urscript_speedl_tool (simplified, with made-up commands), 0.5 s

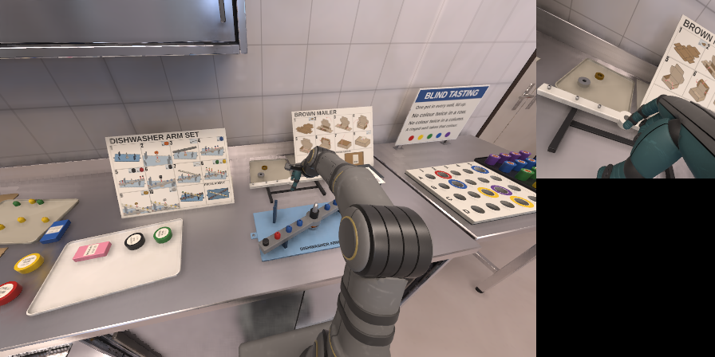R 93 459 578, -29 95 5, 11 -2 99, 36, tips 12 6 104, 13 73 105, 6 36 62. Base. Camera 564, 0 61 80, 100 0 0

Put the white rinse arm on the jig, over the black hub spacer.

speedl(in_tool([-0.077, 0.188, 0.040, 0.14, -0.19, -0.42]), a=5)
rq_move(141)
set_thumb([0.000, 0.000, 0.000])
set_index([0.000, 0.000, 0.000])
set_middle([0.000, 0.000, 0.000])
set_base([0.000, 0.000, 0.000])
